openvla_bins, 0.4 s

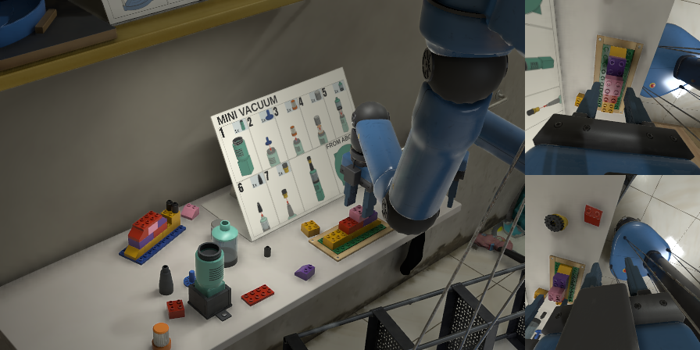R 397 51 1870, -3 84 54, 95 20 -25, 44. L 216 68 1855, -5 83 56, 64 45 -62, 44. Base. Camera 1132, 3 -84 -54

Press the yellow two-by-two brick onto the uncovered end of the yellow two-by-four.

128 128 128 128 128 128 112 109 135 82 156 138 176 120 128 128 128
